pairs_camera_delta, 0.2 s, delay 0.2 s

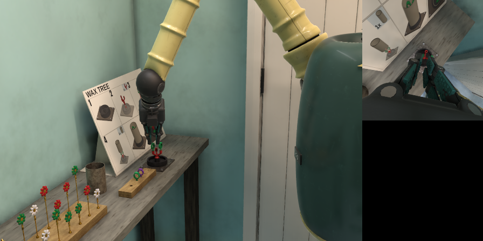R -93 51 1469, -1 71 71, 100 -4 5, 14. Camera 608, -2 -95 -30

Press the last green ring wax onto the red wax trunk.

position x=-23 y=+18 z=-41 rotation rx=-0.3 ry=-16.1 rz=-5.2 grip=+4
